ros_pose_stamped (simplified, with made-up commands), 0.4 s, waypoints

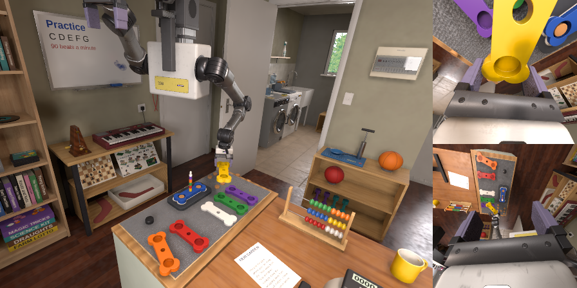R 569 100 818, 0 0 -100, 0 -100 0, 94. L 48 313 169, 0 1 -100, 37 -93 -1, 75. Base. Camera 1116 670 763, -86 -33 -39, -38 92 6
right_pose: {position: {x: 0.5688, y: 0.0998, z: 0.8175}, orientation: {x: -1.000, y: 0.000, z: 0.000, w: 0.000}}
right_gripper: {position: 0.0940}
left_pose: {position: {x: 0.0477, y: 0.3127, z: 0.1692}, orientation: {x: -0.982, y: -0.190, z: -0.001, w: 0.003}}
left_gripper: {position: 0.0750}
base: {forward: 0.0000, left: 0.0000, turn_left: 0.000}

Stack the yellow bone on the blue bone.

right_pose: {position: {x: 0.5688, y: 0.0998, z: 0.8176}, orientation: {x: -1.000, y: 0.000, z: 0.000, w: 0.000}}
left_pose: {position: {x: 0.0950, y: 0.2661, z: 0.2030}, orientation: {x: -1.000, y: 0.028, z: -0.002, w: 0.001}}
left_gripper: {position: 0.0640}
base: {forward: 0.0001, left: 0.0000, turn_left: 0.000}
